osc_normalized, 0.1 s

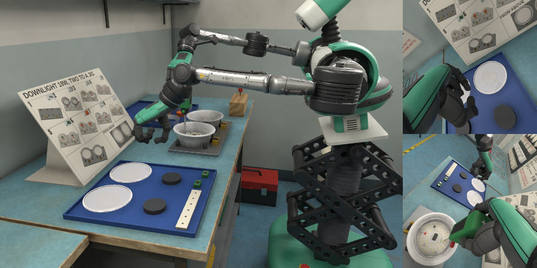R 572 170 984, -3 2 -100, 6 100 2, 36, tips 15 22 124, 21 72 125, 5 73 126, -12 63 121, -27 68 109. L 575 478 904, 0 0 -100, -98 -18 1, 4, tips 17 -33 106, 18 -61 108, 7 -43 74, -10 -40 66, -21 -39 60. Base. Camera 263 1178 1229, 22 -91 -36, -97 -24 0

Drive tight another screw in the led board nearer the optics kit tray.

[0.000, 0.001, -0.009, 0.000, 0.000, 0.000, 0.57, 0.000, 0.000, 0.000, 0.000, 0.000, 0.000, 0.000, 0.000, 0.000, 0.000, 0.000, 0.000, 0.000, 0.000, 0.000, 0.000, 0.000, 0.000, 0.000, 0.000, 0.000, 0.91, 0.000, 0.000, 0.000, 0.000, 0.000, 0.000, 0.000, 0.000, 0.000, 0.000, 0.000, 0.000, 0.000, 0.000, 0.000, 0.000, 0.000, 0.000]
